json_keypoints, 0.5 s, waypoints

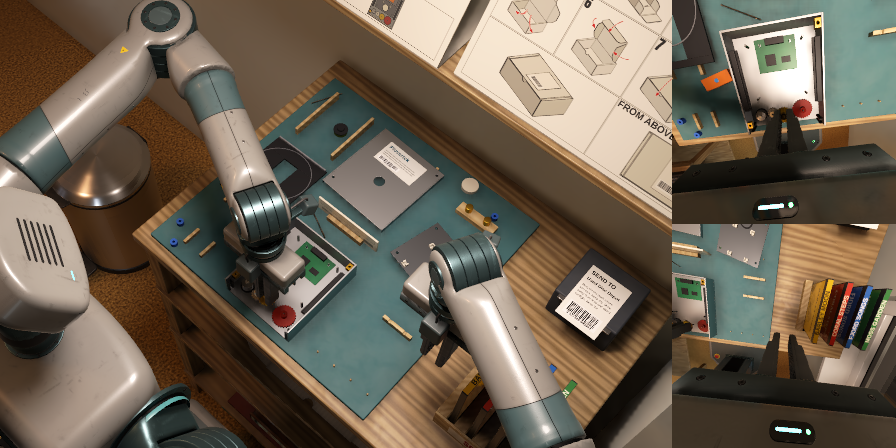R 440 -331 186, 0 0 -100, 0 -100 0, 16. L 385 -40 52, 0 1 -100, 0 -100 -1, 10. Base. Camera -27 -510 1331, 40 32 -86, 67 -74 3
{"right": {"points": [439.6, -331.3, 305.5, 439.5, -312.8, 185.6, 439.6, -349.0, 185.5]}, "left": {"points": [385.0, -40.8, 172.2, 385.1, -54.8, 52.0, 385.0, -24.7, 52.3]}, "base": [0.0, 0.0, 0.000]}

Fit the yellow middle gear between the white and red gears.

{"right": {"points": [439.8, -330.8, 305.5, 439.6, -312.3, 185.6, 439.7, -348.4, 185.5]}, "left": {"points": [384.9, -43.6, 168.5, 384.8, -53.3, 48.4, 384.8, -33.3, 48.5]}}
